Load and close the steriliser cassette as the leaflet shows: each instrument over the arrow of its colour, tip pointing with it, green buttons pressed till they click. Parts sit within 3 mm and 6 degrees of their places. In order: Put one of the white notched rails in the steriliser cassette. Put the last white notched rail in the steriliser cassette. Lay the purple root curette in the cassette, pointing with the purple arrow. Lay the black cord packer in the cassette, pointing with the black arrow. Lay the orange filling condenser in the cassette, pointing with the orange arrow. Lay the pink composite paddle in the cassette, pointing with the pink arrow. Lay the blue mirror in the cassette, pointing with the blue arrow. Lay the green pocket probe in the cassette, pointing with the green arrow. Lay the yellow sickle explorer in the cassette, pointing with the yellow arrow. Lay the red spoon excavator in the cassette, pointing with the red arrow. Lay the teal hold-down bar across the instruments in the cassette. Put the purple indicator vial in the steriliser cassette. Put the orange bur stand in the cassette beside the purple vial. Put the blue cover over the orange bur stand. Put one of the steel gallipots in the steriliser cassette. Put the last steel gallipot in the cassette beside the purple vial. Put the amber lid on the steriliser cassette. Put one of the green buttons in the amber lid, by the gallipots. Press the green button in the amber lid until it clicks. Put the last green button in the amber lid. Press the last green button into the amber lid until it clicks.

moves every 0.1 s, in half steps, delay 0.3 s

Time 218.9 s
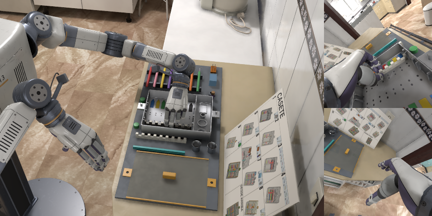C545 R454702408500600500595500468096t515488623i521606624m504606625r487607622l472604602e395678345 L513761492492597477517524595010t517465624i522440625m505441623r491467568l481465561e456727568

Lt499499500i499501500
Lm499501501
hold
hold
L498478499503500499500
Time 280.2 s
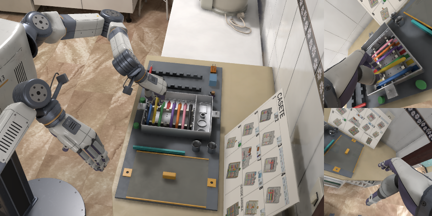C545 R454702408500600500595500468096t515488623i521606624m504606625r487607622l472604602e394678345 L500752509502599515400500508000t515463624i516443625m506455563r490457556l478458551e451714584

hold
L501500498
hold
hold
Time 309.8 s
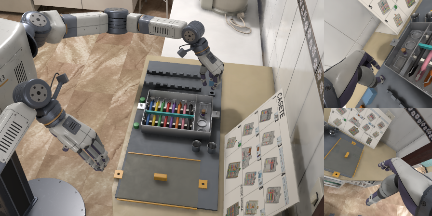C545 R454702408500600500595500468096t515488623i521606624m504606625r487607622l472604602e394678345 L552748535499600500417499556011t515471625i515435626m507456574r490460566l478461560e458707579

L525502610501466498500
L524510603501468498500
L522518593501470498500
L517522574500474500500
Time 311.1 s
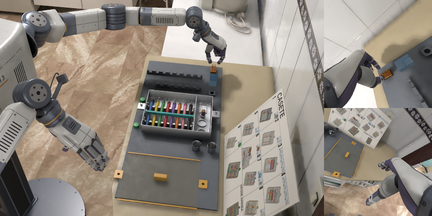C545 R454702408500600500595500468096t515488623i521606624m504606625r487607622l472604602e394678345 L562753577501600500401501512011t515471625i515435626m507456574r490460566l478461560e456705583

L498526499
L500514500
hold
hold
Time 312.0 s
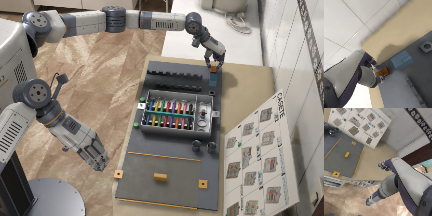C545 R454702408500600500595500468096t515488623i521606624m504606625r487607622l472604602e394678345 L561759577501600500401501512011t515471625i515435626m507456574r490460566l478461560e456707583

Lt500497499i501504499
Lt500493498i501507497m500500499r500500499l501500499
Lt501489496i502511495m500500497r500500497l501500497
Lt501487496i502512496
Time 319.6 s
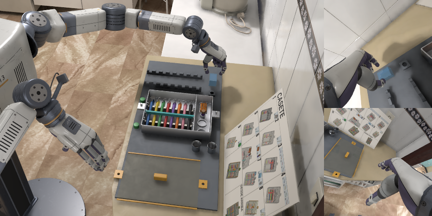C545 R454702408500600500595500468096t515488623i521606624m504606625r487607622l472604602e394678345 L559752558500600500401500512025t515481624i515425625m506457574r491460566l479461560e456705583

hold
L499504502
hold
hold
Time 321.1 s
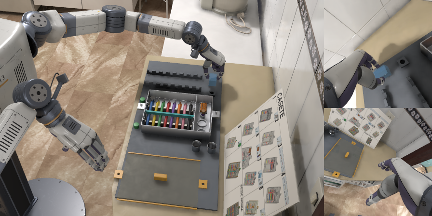C545 R454702408500600500595500468096t515488623i521606624m504606625r487607622l472604602e394678345 L559759558500600500401500512016t515476624i515432626m506457574r491460566l479461560e455707583

L501480498t501490498i501508498m500500497r499500497l501500497
L500452496m500500497r500500497
L494432475m500500497r500500497l501499498
L483434446m500500497r500500497l500500498
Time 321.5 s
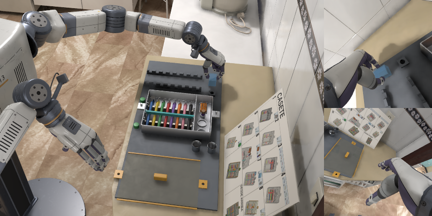C545 R454702408500600500595500468096t515488623i521606624m504606625r487607622l472604602e394678345 L559759558500600500401500512015t515475624i516433625m506457571r491460564l479461557e455707583

L473450418
L469472403m500500497r500499497l500500498
L468488396
L469494394m500500497l500499498e519504478
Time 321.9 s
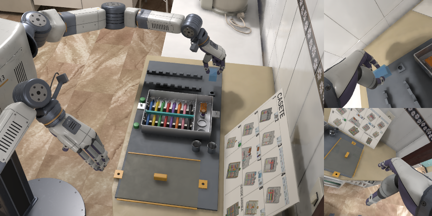C545 R454702408500600500595500468096t515488623i521606624m504606625r487607622l472604602e394678345 L557746551501600500401501512015t515475624i515433625m506456567r490460560l479461554e455704584

L470504401m500499498r499499499
L472514406
L476524426
L483526446r500499499l500499499
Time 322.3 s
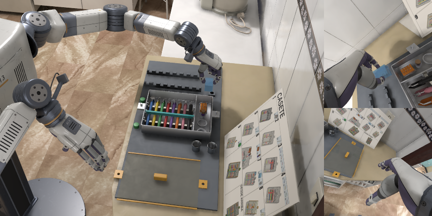C545 R454702408500600500595500468096t515488623i521606624m504606625r487607622l472604602e394678345 L551744531501600500401501512015t515475624i515433625m506456564r491459558l479460552e457705581

L489520471
hold
L501500498
hold
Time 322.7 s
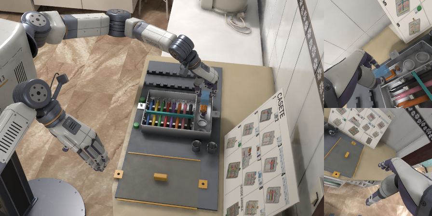C545 R454702408500600500595500468096t515488623i521606624m504606625r487607622l472604602e395678345 L546748517500600500401500512015t515475624i515433625m506456563r490458557l478459551e460708577

hold
L500502500
L502506501
L501510503
L502512501501502503500
L502512501
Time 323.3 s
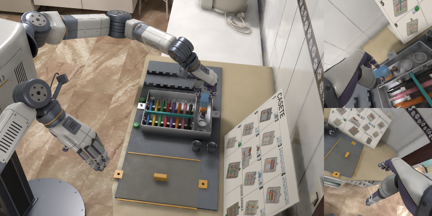C545 R454702408500600500595500468096t515488623i521606624m504606625r487607622l472604602e394678345 L546749516500600500401500512015t515475624i515433625m506456563r490458556l478459551e461708576

L502512501
L500512500
L498514499
L498512499
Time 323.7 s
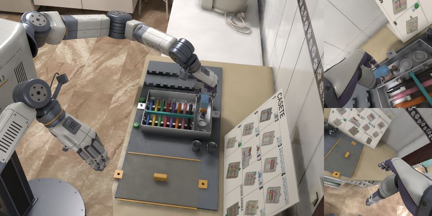C545 R454702408500600500595500468096t515488623i521606624m504606625r487607622l472604602e394678345 L547751517499600500401499513015t515475624i515433625m506456563r490458556l478459551e461709575

L500510500
L500506500
L500506500
L500506500
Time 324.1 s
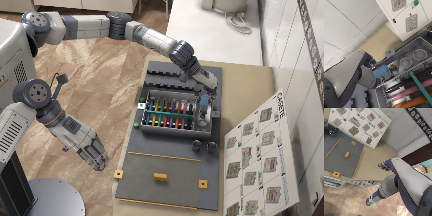C545 R454702408500600500595500468096t515488623i521606624m504606625r487607622l472604602e394678345 L546753517499600500401499513015t515475624i515433625m506456563r490458556l478459551e460710575

hold
hold
hold
Lt501495499i501505499r500499500
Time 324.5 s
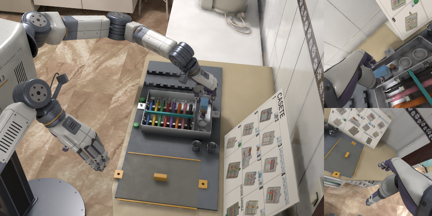C545 R454702408500600500595500468096t515488623i521606624m504606625r487607622l472604602e394678345 L546755517499600500401499513015t515475624i515433625m506456563r490458556l478459551e460710575

Lt500499500i500501500r500499500
Lt500502500i500498500r500501500
Lt500503500i500498500r500501500
Lt500502500i500498500
Lt500501500
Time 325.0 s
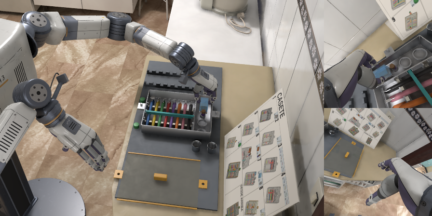C545 R454702408500600500595500468096t515488623i521606624m504606625r487607622l472604602e394678345 L546755517499600500401499513016t515475624i515433625m506456563r490457556l478459551e460711575

hold
Li500498500
hold
Lt500501500i500497500
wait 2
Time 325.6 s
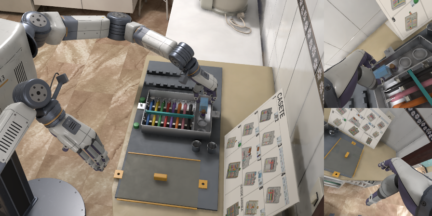C545 R454702408500600500595500468096t515488623i521606624m504606625r487607622l472604602e394678345 L546755517499600500401499513018t515477624i515432625m506456563r490458556l478459551e460711575

L500498500t500506500i499492501m500501504r500500503l500501501
L501492498t500507500i499491501m500500506r500501504l500502505
L498474486500504500500i499490500m500500506l500501504
L495456467500512500500t499507500i499490500m500500506r500501506l501501506
L488460435498528499500t500502500m500501505
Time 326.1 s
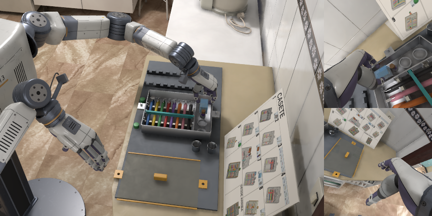C545 R454702408500600500595500468096t515488623i521606624m504606625r487607622l472604602e394678345 L546754517499600500401499513019t515477624i516431625m506456564r490458557l478459551e460710575

L482476409500544500500t500498500i500502500m500500504r500500504l501500504e522492470
L479490392500554500500i500504500m500500502r500500502l500500502
L478496389500556500500
L477500386498556499500i500502500
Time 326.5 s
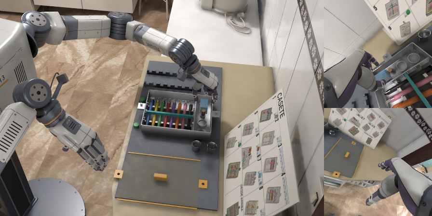C545 R454702408500600500595500468096t515488623i521606624m504606625r487607622l472604602e394678345 L545748510499600500402499522031t515484624i514421625m506457572r490460564l479461558e462709573

L478502389498556499500
L479510396498552499500
L479522410500546500500
L485530432500538500500
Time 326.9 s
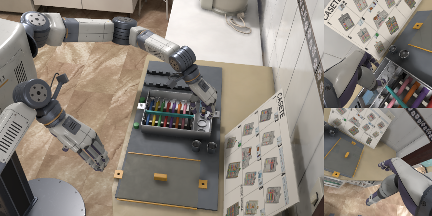C545 R454702408500600500595500468096t515488623i521606624m504606625r487607622l472604602e395678345 L541747488500600501417499556026t515482624i515424625m506457574r490460566l479461559e467710564

L491528452498528499500
L495518476498516499500
L497508492
hold
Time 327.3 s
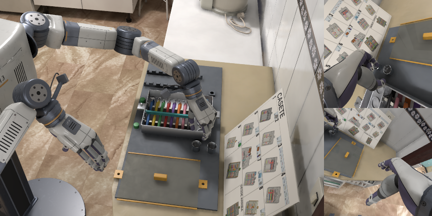C545 R454702408500600500595500468096t515488623i521606624m504606625r487607622l472604602e395678345 L537750470500600501440499580026t515482624i515424625m506457574r490460566l479461559e471712552

hold
hold
L500514500
L497528501
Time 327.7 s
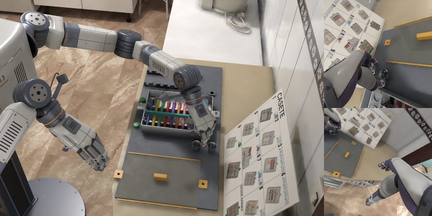C545 R454702408500600500595500468096t515488623i521606624m504606625r487607622l472604602e395678345 L536753467500600500446500584026t515482624i515424625m506457574r490460566l479461559e472713550

L497534501
L499524502
L500514500
hold
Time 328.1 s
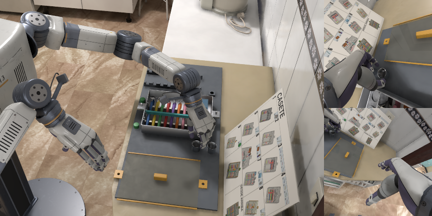C545 R454702408500600500595500468096t515488623i521606624m504606625r487607622l472604602e394678345 L536756467500600500446500584026t515482624i515424625m506457574r490460566l479461559e471715550

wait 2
Lt500496500i500504500
hold
Lt500496500i500504500
Lt500497500i500504500
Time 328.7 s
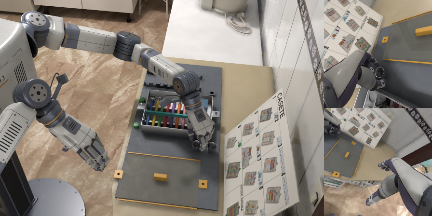C545 R454702408500600500595500468096t515488623i521606624m504606625r487607622l472604602e394678345 L536759467500600500446500584026t515482624i515424625m506457574r490460566l479461559e471716550

Lt500497500i500504500
Lt500497500i500504500
Lt500496500i500504500
Lt499500500i500501500
Lt500496499i501505499m500500499r500500499l500500499
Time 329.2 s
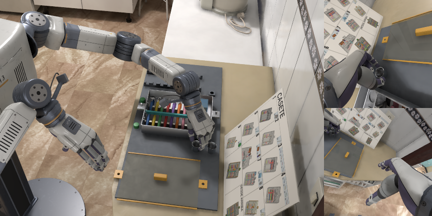C545 R454702408500600500595500468096t515488623i521606624m504606625r487607622l472604602e394678345 L536759467500600500446500584018t515476624i515430625m506457574r490460566l479461559e471716550

Lt500492498i501509498m500500497r500500497l501500497
L500484500t501492498i501508498
L500454500497500501500t501492498i501508498m500500497r500500497l501499497e508476506
L502420505493500501500m500500497r500500497l501500498
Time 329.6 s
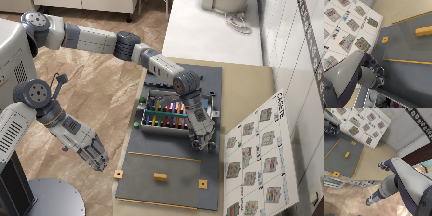C545 R454702408500600500595500468096t515488623i521606624m504606625r487607622l472604602e394678345 L536758467500600500446500584017t515476624i515431625m506457574r490460565l478461559e471716550

L503400517488498501500m500500497l500500498
L512412541486498502500m500500497r500500497l500500498
L524448572483498503500
L529502586483498503500m500500497r500499497l500499498
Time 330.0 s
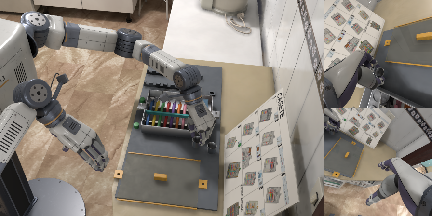C545 R454702408500600500595500468096t515488623i521606624m504606625r487607622l472604602e395679345 L536750467500600498446502584015t515475624i516432625m506457570r490460562l479460556e472712551

L526552573483498503500
L517574549486498502500m500500497l500499498
L510568531490498502500t502492499m500499498r499499499
L506544516494498499500
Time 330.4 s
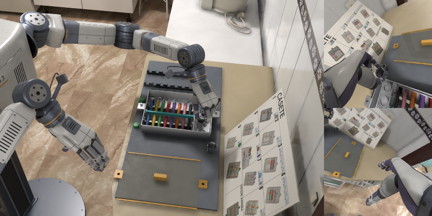C545 R454702408500600500595500468096t515488623i521606624m504606625r487607622l472604602e394679345 L540739479499599487444510582015t515475624i516432625m506457566r491460559l479460553e469710559

hold
L499506502m500499499r500499499l500499499
hold
L500500500
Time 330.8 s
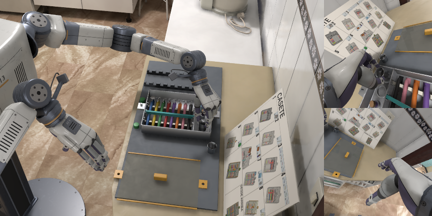C545 R454702408500600500595500468096t515488623i521606624m504606625r487607622l472604602e394679345 L543752486498598480443516581016t516475624i515432625m506456563r490459557l479459551e465716563

hold
L501504498502500501500
L501508498
L501512498503500499500
L500512500
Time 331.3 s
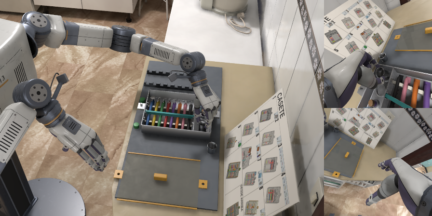C545 R454702408500600500595500468096t515488623i521606624m504606625r487607622l472604602e395679345 L543752486498598479443516581016t516475624i515432625m506455563r490458556l478458551e465717563

L498512499
L499510502
L501508503502498501500
L500504504504496500500
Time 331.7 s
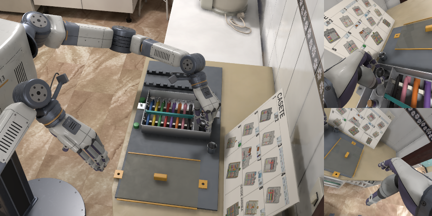C545 R454702408500600500595500468096t515488623i521606624m504606625r487607622l472604602e395678345 L543754486498598481443515581016t516475624i515432625m506455563r490458556l478458551e465717563

L498502499515490500500e506482501
L498502495523482502500
L500500491524480500500
L498504490519484497500
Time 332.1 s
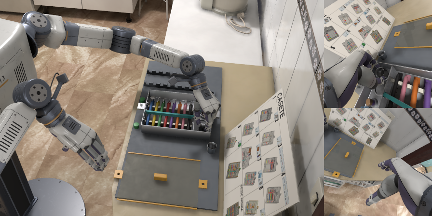C545 R454702408500600500595500468096t515488623i521606624m504606625r487607622l472604602e395678345 L543756486499598482442514580016t516475624i516432625m506455563r490458556l478458551e465718563

L499502493510492498500
hold
L500500500
hold
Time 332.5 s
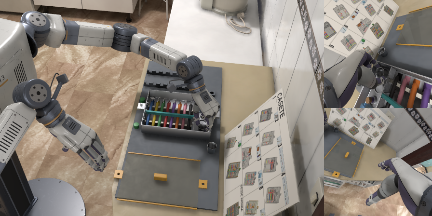C545 R454702408500600500595500468096t515488623i521606624m504606625r487607622l472604602e394678345 L542757486500600496433503574016t516475624i515432625m506455563r490458556l478458551e467714561

hold
hold
Lt500495499i500504499
Lt500499500i500501500
Lt500502500i500498500
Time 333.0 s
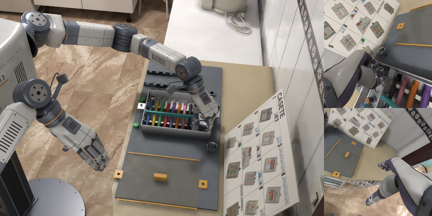C545 R454702408500600500595500468096t515488623i521606624m504606625r487607622l472604602e394678345 L542757485500600498432502574016t516475624i515432625m506455563r490458556l478458551e467714561

hold
hold
hold
hold
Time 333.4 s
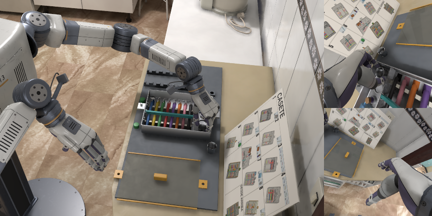C545 R454702408500600500595500468096t515488623i521606624m504606625r487607622l472604602e394678345 L542757485500600498432502574019t516476624i515430625m506455563r490458556l478458551e467714561

Lt500501500m500501502r500501502l500501501
Lm500501506r500501504l500502504
Li500499500m500502507l500501503
Lm500501507r500501506l501501505
Lt500504500i500496500m500500505l501501504
L500498500i500495500m500500502r500501504l501501504
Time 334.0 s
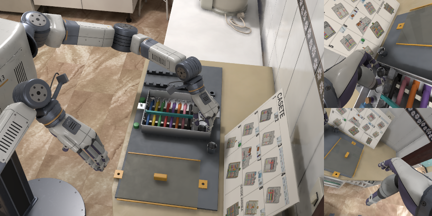C545 R454702408500600500595500468096t515488623i521606624m504606625r487607622l472604602e394678345 L542757485500600498432502574019t516477624i515430625m506456567r490459559l478460553e467714561

L501492498m500500502r500500502
L502472495502498501500t500502500i500496501m500500501
L503452488
L513448462502496501500
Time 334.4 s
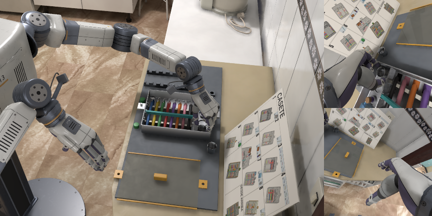C545 R454702408500600500595500468096t515488623i521606624m504606625r487607622l472604602e394678345 L542757486500600498432502573023t515480624i515427625m506457572r490460564l479461558e467714561

L523460434502492501500i500501500
L531490417503490499500m500500501r500500501l500500501
L529516421503490499500
L522530442
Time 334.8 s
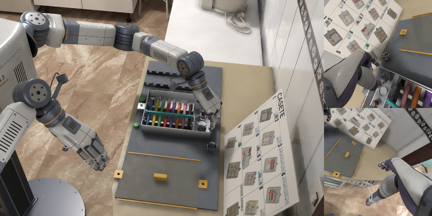C545 R454702409500600500595500468096t515488623i521606624m504606625r487607622l472604602e394678345 L544748481500600498431501572026t515481624i515423626m506457573r490460565l479461559e469711558

L515530461501494498500
L506520481501496498500
hold
hold
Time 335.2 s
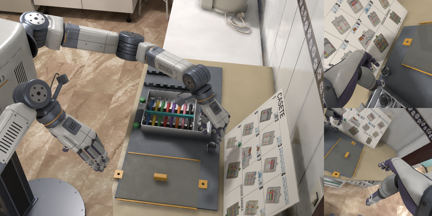C545 R454702408500600500595500468096t515488623i521606624m504606625r487607622l472604602e394678345 L549751467500600500427500568026t515481624i515425626m506457574r490460566l479461559e474711543

L498516499
L498530499
L498534499e497508501
L500524500
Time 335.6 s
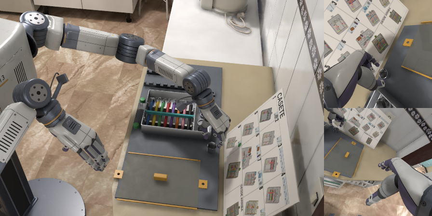C545 R454702408500600500595500468096t515488623i521606624m504606625r487607622l472604602e394678345 L550753465500600500426500567026t515481624i515425626m506457574r490460566l479461559e474711540

L500512500
hold
hold
L500500500
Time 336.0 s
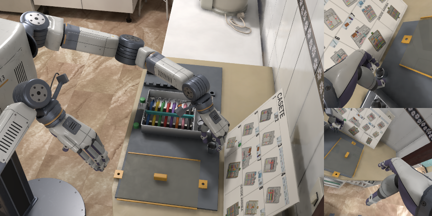C545 R454702408500600500595500468096t515488623i521606624m504606625r487607622l472604602e394678345 L550758465500600500426500567026t515481624i515425626m506457574r490460566l479461559e474713540

hold
Lt500495500i500506500
hold
Li500506500
Lt500496500i500507499
hold
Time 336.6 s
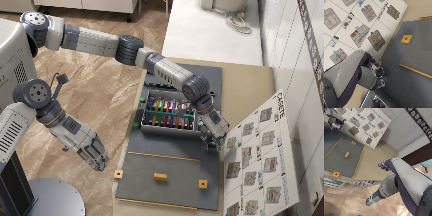C545 R454702408500600500595500468096t515488623i521606624m504606625r487607622l472604602e394678345 L549759465500600500426500567022t516479624i515428626m506457574r490460566l479461559e474713540

Lt499496500i499501500
Lt500497499i500504499
Lt500493498i501509498m500500497r500500497l500500498
L500484500500502500500i502510497l501500497
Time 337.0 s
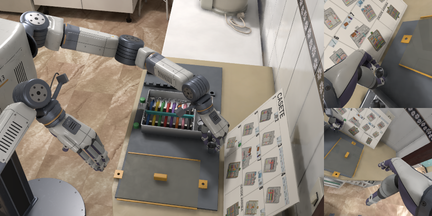C545 R454702408500600500595500468096t515488623i521606624m504606625r487607622l472604602e394678345 L549759465500600500426500567017t516476625i515433625m506457574r490460566l479461559e474713540

L499456502502504501500t500492499m500500497r500500497
L496432518506510501500i501508498m500500497r500500497l501499497
L490426546513520501500t501491498m500500497r500500497
L485442577515526500500m500500497r500500497l500500498
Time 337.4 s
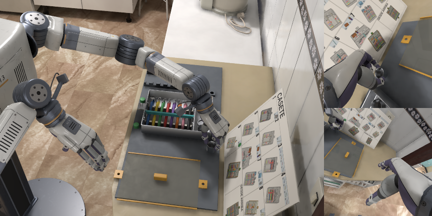C545 R454702408500600500595500468096t515488623i521606624m504606625r487607622l472604602e394678345 L549757465500600500426500568015t515476624i516434625m506457571r490460563l479461557e474713540

L482466599517528501500m500500497r500500497l500500498
L479500605517528501500
L481528595516526503500m500500497r500499498l500499498
L485544572514522502500
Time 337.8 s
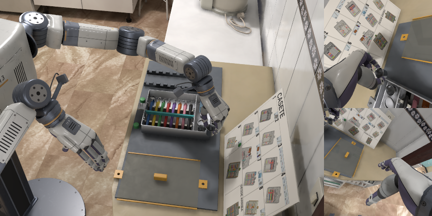C545 R454702408500600500595500468096t515488623i521606624m504606625r487607622l472604602e394678345 L547744476501600508436494577015t515475624i515434625m507457568r490460560l479460554e475707545

L489544550511518500500
L494534528506512501500m500499498r499499499l500499499
L497516512
hold
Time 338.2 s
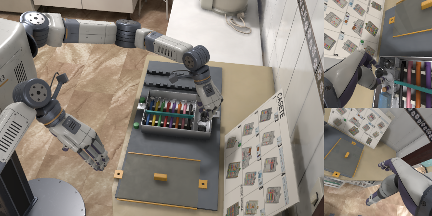C545 R454702408500600500595500468096t515488623i521606624m504606625r487607622l472604602e394678345 L544749493502598519450485585015t515475624i515434625m507457564r491459558l479459552e471707557

Lm500499500r500499499
L500500500
L500500500502500501500
L501504498504500500500e503492497
L502510496507500499500
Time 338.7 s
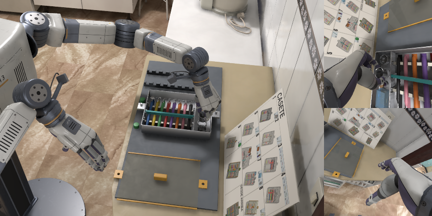C545 R454702408500600500595500468096t515488623i521606624m504606625r487607622l472604602e394678345 L543752496503598520453483587016t515475624i515434625m507455563r490458556l478458551e470708559

L502512496505500498500
L501512498
L500510500
L499510497
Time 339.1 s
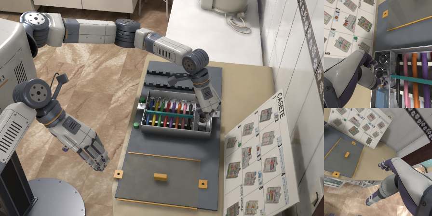C545 R454702408500600500595500468096t515488623i521606624m504606625r487607622l472604602e394678345 L543754496503597524453481586016t515475624i515434625m507455563r490458556l478458551e470707559

L500508496
L499506493498500499500
L499502497490500502500
L499502506479500504500
